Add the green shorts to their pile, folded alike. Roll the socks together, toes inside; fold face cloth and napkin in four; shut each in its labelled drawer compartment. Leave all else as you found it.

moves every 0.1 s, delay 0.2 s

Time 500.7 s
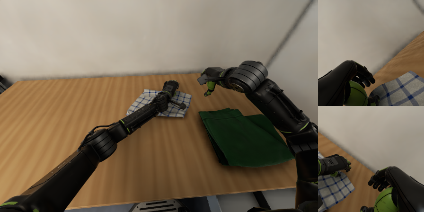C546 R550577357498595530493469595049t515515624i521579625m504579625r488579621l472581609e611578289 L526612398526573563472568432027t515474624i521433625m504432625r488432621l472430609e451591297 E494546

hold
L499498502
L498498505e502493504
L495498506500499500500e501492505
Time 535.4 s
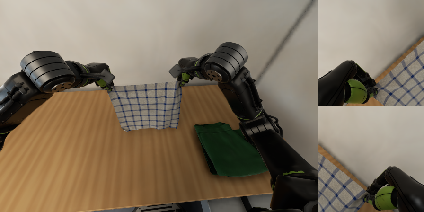C546 R522565351492595530475469592000t515540625i520551626m507547626r488547622l472549609e584582307 L454565345502595531492531405000t516458625i523449626m506453626r488453622l473451610e388565282 E494546

hold
R501499495 L500499495
R501500492499499500500e508496499 L501500492500501500500
R502501488499498500500e513491498 L501502488499501500500
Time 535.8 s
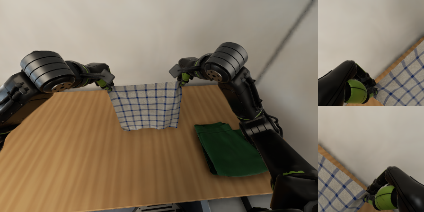C546 R522565351492595530475469592000t515540625i520551626m507547626r488547622l472549609e584582307 L454565345502595531492531405000t516458625i523449626m506453626r488453622l473451610e388565282 E494546

R502501485499498500500e516491497 L502502485499502500500
R502502484499498500500e516490496 L502502484499502500500
R501503485499498500500e516489496 L501503485498502500500
R501504485499497500500e515489495 L501504485498502500500
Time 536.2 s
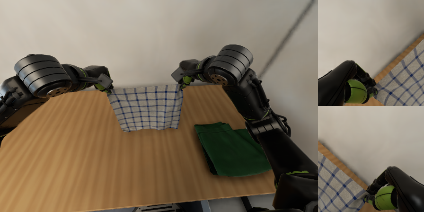C546 R522566346492595529474470592000t515540625i520551626m507547626r488547622l472549609e589579306 L454566340503595530490530405000t516458625i523449626m506453626r488453622l473451610e387565280 E494546

R502504486498497499500e515490495 L502504485498503500500
R502506488498497499500e514493494 L502506488498503500500
R501509492498497500500e511498493 L501509492498503500500
R500510499500499500500e507503494 L500510499500501500500
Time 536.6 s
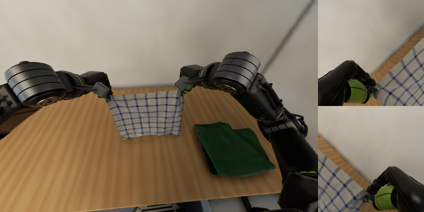C546 R523568340491596527470472591000t516540625i520551626m507547625r488547622l472549609e596574304 L455568334504596528487528405000t516458625i523449626m506453626r488453622l473451610e385566278 E494546

R500510506501501500500 L499510506
R499510510502502501500 L499510510502499500500
R499509511 L499509511502498500500
R499507511502502501500 L500508511502498500500
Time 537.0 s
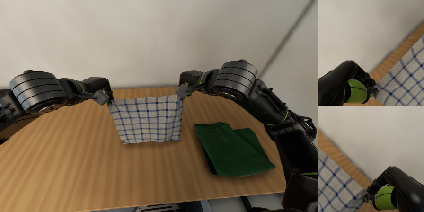C546 R523572340491596526469473591000t516540625i520551626m507547626r488547622l472549609e599575302 L455573334504596527485527405000t516458625i523449626m506453626r488453622l473451610e384568276 E494546

R500507511502502501500 L499507511503498500500
R499507511502502500500 L499506511503498500500
R499506512503502500500 L499506511502498500500
R499506512503502501500 L499506512502498500500
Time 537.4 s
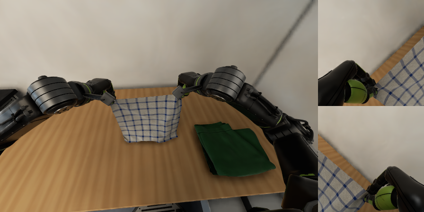C546 R522577345491595529472470591000t516540625i520551626m507547626r488547622l472549609e599578300 L454577339504595530488530406000t516458625i523449626m506453626r488453622l473451610e384571275 E494546

R499507512502502501500 L499507512502498500500
R499507512502502501500e495509498 L499507512502498500500
R500507511502502500500e495510498 L500507511503498499500
R500507511502502500500 L499507511
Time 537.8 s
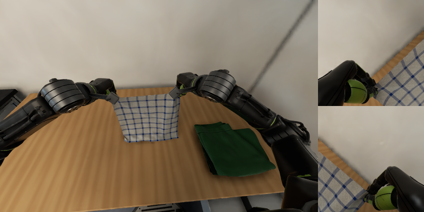C546 R522580351491594532475467591000t516540625i520551626m507547626r488547622l472549609e598580300 L453580345503594533491533406000t516458625i523449626m506453626r488453622l473451610e386574276 E494546

R499507511503502501500 L499508511502499500500
R499508511503502501500 L499508511503498500500
R499508510 L499508510503498500500
R499508510502501500500 L499508510502498500500
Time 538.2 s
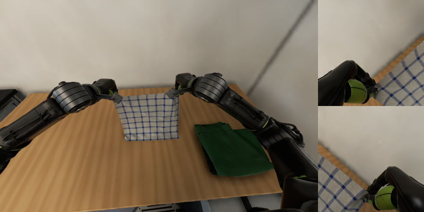C546 R521583357491593535478464590000t516540625i520551626m507547626r488547622l472549609e597584299 L453584351503593536493536407000t516458625i523449626m506453626r488453622l473451610e387576276 E494546

R500509511503502500500 L500508511502498500500
R500509511502502501500 L500508511502498500500
R499508510502501501500 L499508510503499500500
R499507509502501500500 L499507509502499500500
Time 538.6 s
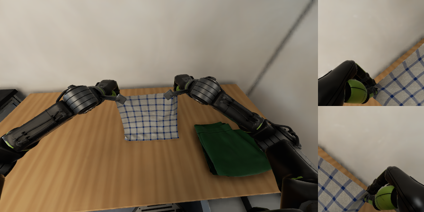C546 R521588362492592538480461590000t515540625i520551626m507547625r488547622l472549609e596586298 L453588356501592539496539408000t516458625i523449626m506453626r488453622l473451610e389579276 E494546

R499506507502501500500 L499506507502499500500e502501501
R500504505 L500504505
R500502503501501501500 L500502503501499500500
R500501502 L500501501
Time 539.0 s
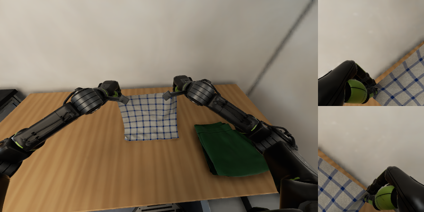C546 R520592367492591541482459589000t515540625i520551626m507547625r488547622l472549609e594589297 L452592361501591541498541409000t516458625i523449626m506453626r488453622l473451610e390581276 E494546

hold
hold
hold
hold
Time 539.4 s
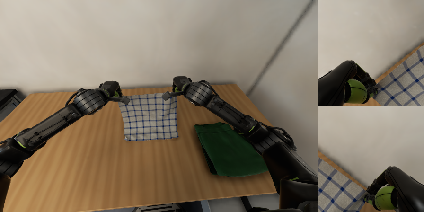C546 R520593368491591541483458589000t515540625i520551626m507547625r488547622l472549609e594589297 L452593362500591542499542409000t516458625i523449626m506453626r488453622l473451610e390581277 E494546

hold
R500501501501500500500 L500501501501500500500
R500504503 L500504504
R500507506502501500500 L500508506502499500500
R500509508502502500500 L500509508
R499511509502502500500 L499510509502499500500
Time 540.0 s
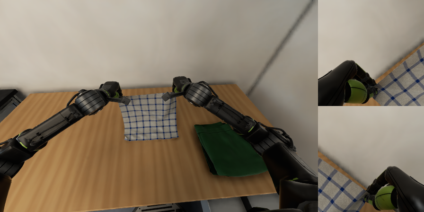C546 R520594369492590542483457589000t515540625i520551626m507547626r488547622l472549609e594590297 L452594364500590543499543410000t516458625i523449626m506453626r488453622l473451610e391582277 E494546

R499511508502501501500 L499510509503499500500
R499511508503501501500 L500511508503498500500
R500511508 L500511507503498500500
R500511508502501500500 L500511507
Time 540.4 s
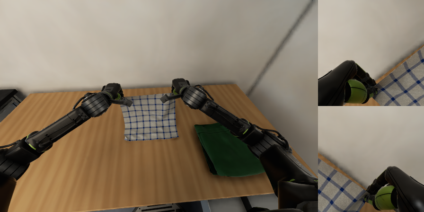C546 R520599374492589545485454588000t515540625i520551626m507547626r488547622l472549609e592592296 L451599368500589546501546411000t516458625i523449626m506453626r488453622l473451610e393585276 E494546

R500511507503502500500 L499511508502499500500
R499511507 L499512508503499500500
R499511507502501501500 L499512507503499500500
R500511507503501501500e498504499 L500511506502499500500
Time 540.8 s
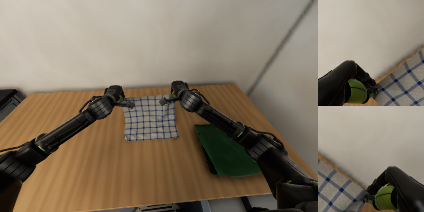C546 R520605378493587548487451586000t515540625i520551626m507547626r488547622l472549609e590595295 L451605372499587549503549413000t516458625i523449626m506453626r488453622l473451610e395588276 E494546

R500512507 L500511506502499500500
R500512507502500500500 L500512507502499500500e504504501
R499512506502500500500 L499512507502500500500
R499512506502501500500 L499511507503500501500
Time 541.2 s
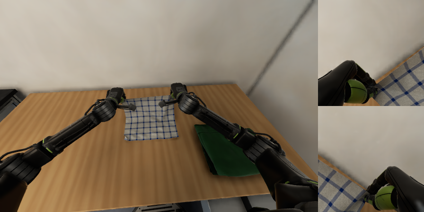C546 R519610382493586551488449585000t515540625i520551626m507547626r488547622l472549609e589597294 L451610376498586551504552414000t516458625i523449626m506453626r488453622l473451610e397591276 E494546

R500512506502501500500 L500512506
R500512506502500501500 L500512505502500500500
R499512506502500501500 L499512505502499500500
R500512505503501500500 L500512505503499500500
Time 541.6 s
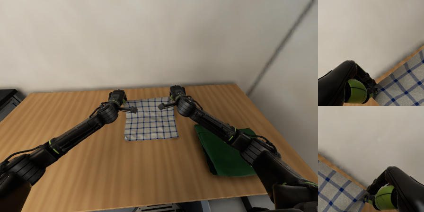C546 R519616385493584553489446584000t515540625i520551626m507547626r488547622l472549609e587599293 L451616379497584554503554416000t516458625i523449626m506453626r488453622l473451610e399594276 E494546

R500512503503501500500 L500513504503500500500
R500511497503500501500 L500510498503500500500
R501508491 L501507490
R502504487502500500500 L501504486
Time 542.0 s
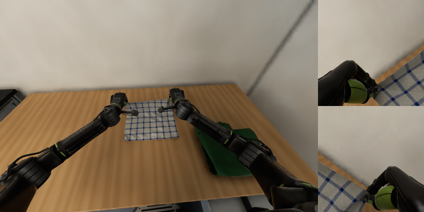C546 R519622387493582556490443582000t515540625i520551626m507547626r488547622l472549609e585602291 L450622381497582557504557418000t516458625i523449626m506453626r488453622l473451610e402597275 E494546

R502502485 L501503485501500500500
R501502484 L501502484
R501502484e506502493 L502502484e495501492
R502503484e507501493 L502502485501500500500e495501493
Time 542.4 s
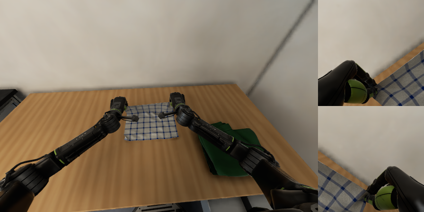C546 R519624382492581558490441580000t515540625i520551626m507547626r488547622l472549609e586605287 L451624376497581558504558419000t516458625i523449626m506453626r488453622l473451610e401600271 E494546

R502503485 L501503485
R501503485 L501503484
R501503485501499500500 L502502484
R501503484 L502503485500501500500
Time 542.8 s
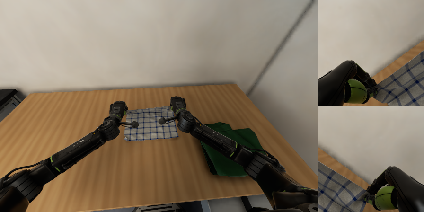C546 R520625376492581558490442580000t515540625i520551626m507547626r488547622l472549609e589606284 L451626370497581559504559419000t516458625i523449626m506453626r488453622l473451610e399601267 E494546

R502503485 L501503485
R502503485 L501503485
R501503485 L502503484
R501504485500499500500 L501503485500501500500
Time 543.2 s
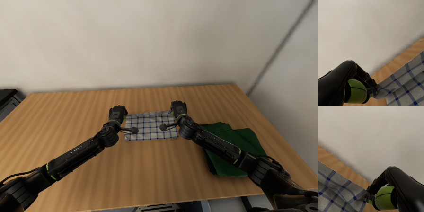C546 R520627369492581559489441580000t515540625i520551626m507547626r488547622l472549609e592608279 L452627363497581559503559419000t516458625i523449626m506453626r488453622l473451610e397602263 E494546

R501503485e507499493 L501503485
R502504485 L502504485
R502505485 L502505485
R501506485500499500500 L501505485500501500500e495499493
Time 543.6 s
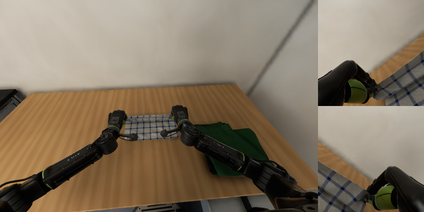C546 R521629362491581559489441580000t515540625i520551626m507547626r488547622l472549609e594609275 L452629357498581559503559419000t516458625i523449626m506453626r488453622l473451610e395603258 E494546

R501504486 L501505485
R501504487 L501504487
R501504489 L501504489
R501504491 L501503492
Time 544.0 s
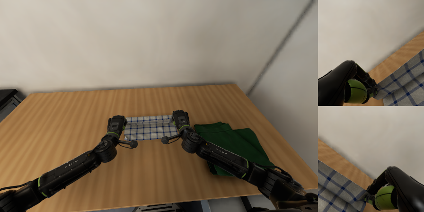C546 R521632356491581558488441580000t515540625i520551626m507547625r488547622l472549609e596610271 L453632350499581559502559419000t516458625i523449626m506453626r488453622l473451610e393604254 E494546

R501502494500499500500 L501502494
hold
hold
R500499499 L500499499500501500500
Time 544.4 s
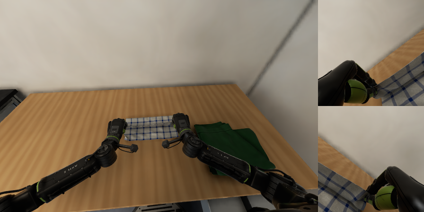C546 R522633353490581558487441580000t515540625i520551626m507547625r488547622l472549609e597610269 L453634348498581559502559419000t516458625i523449626m506453626r488453622l473451610e393604252 E494546

hold
hold
hold
hold
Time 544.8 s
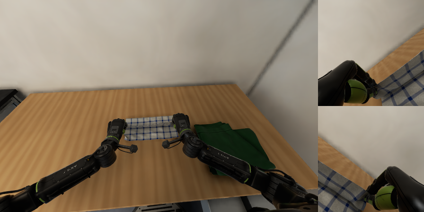C546 R522633353490581558487441580000t515540625i520551626m507547625r488547622l472549609e597610268 L453634347499581559501559419000t516458625i523450626m506453626r488453622l473451610e393604252 E494546

R500500497 L500500497
R501502494 L500502495
R501504491 L501503492
R501505489501500500500 L502504490501500500500
R501506488 L501506490
R501507489501500500500 L501507490501500500500
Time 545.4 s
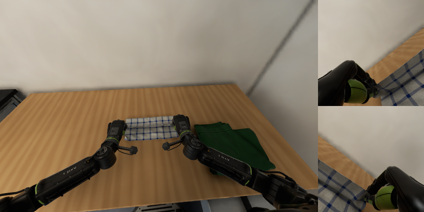C546 R522635351490581558487441580000t515540625i520551626m507547625r488547622l472549609e598611267 L453635346499581559501559419000t516458625i523450626m506453626r488453622l473451610e393604250 E494546

R501507489 L501507490
R501507489501500500500e502501493 L501506490501500500500
R501508489e502501493 L501507490
R501508490501500500500e501501492 L501507491501500500500
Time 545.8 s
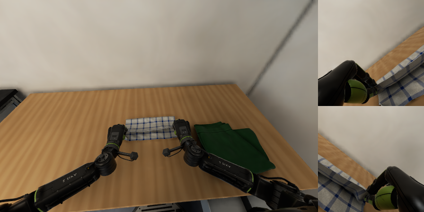C545 R522638347490580559487440579000t515540625i520551626m507547625r488547622l472549609e599612263 L454638342499580560501560420000t516458625i523450626m506453626r488453622l473451610e393606247 E494546

R501508491501500500500e500502492 L501507492
R500506493501500500500e500502494 L501506493501500500500
R500505494 L501505495
R500503496 L500503497
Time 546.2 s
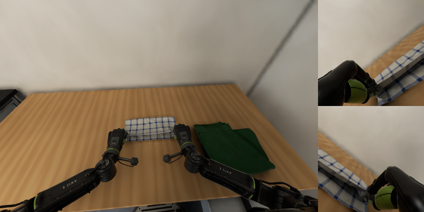C545 R523641343490579560487439578000t515540625i520551626m507547625r488547622l472549609e599613259 L454641338499579561501561421000t516458625i523450626m506453626r488453622l473451610e393607244 E494546

hold
hold
hold
hold
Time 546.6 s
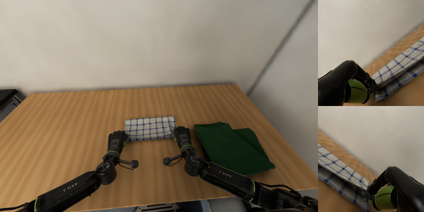C545 R523643341490579560487439578000t515540625i520551626m507547625r488547622l472549609e599613258 L454643337499579561501561421000t516458625i523450626m506453626r488453622l473451610e393607243 E494546

hold
R500499500 L500499500
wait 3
R500499501t503530486i499484493m498492496l500501500 L500499501t503472486i497518492m499507495r500499500l500499500
R500498502t501518492i500492496m497497497r499504500l500504500 L500498502t501484493i498509496m499502498r500496500l500496500
R500497503t500499498i500505499m497510499r499513501l500511500 L500498503t500503498i499495499m499491499r500488500l499490500
R500497503t500498500i500504500m498507501r500507500l500506500 L500497503t500504500i500495500m500492500r500493500l500492500
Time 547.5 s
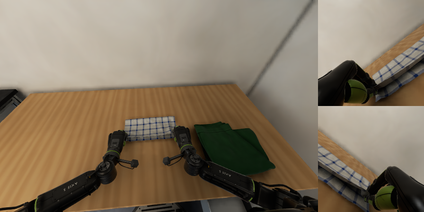C545 R522643342490579560487439578000t515540625i520551626m507547626r488547622l472550609e599613258 L454643338499579561501561421000t515458625i521449626m504453625r488452622l473451610e394607243 E494546

R500498502t499488500i500515501m499517501r501509500l500509500 Lt499514500i499487499m500486500r500488500l500487500
R500498500t500490501i500509500m499509501l500506500 L500497500t499510501i499491500m500490501r500495500l500494500
R500497499t500490500i500509499m499510499r500508499l500507500 Lt500510500i500491499m500489500r500491500l501494500
R501497498t500497500i500501499m500503500r500506500l500506500 L499497498i500496500m500494500l500494500
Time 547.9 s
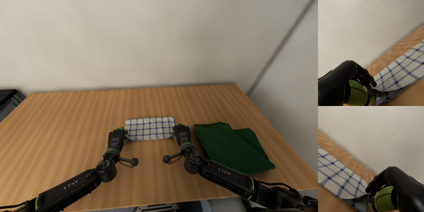C545 R522643343490579560487439578011t515535625i521561626m504560626r488558622l472560609e599613259 L454642339499579561501561421010t515466624i521440625m504442625r488441621l472439610e394607244 E494546

R505497495499500500500t500495500i500505500m500505500r500508500l500508500 L496497494499500500500t500506500i500495500m500494500r500493500l500492500
R508497491497500500500t500495500m500504500r500506500l500507500 L494497490497500500500t500506500i500495500m500495500r500494500l500492500
R510496489497500499500t500494500i500506500m500506500r500506500l500507500 L493496488496500500500t500505500i500495500m500495500r500494500l500494500
R509495490497499499500r500504500 L493495488496500500500t500505500i500495500m500495500r500495500l500495500
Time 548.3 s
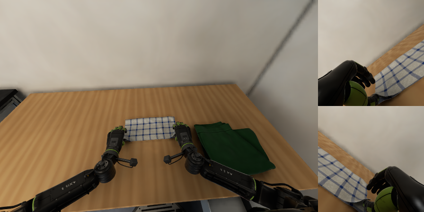C546 R524642342490580559488440579024t515527625i521567625m504567625r488567622l472569609e600612259 L453642337499580560501560420026t515474624i521433625m504432625r488433621l473431610e393607243 E494546

R507493493494497499500t500495500i500505500m500505500r500505500l501505500 L495493492495503500500t500504500i500496500m500496500r500496500l500496500e486485502
R504490497492495498500t500495500i500504500m500504500r500505500l501504500 L497490496492506501500t500506500i500494500m500495500r500495500l500495500
R503485499492494498500t500494500i500505500m500505500r500505500l500505500 L497485498491506501500r500496500
R502481499491494498500t500495500i500504500m500504500r500504500l500504500 L497481498491506501500t500506500i500495500m500495500r500495500l500495499
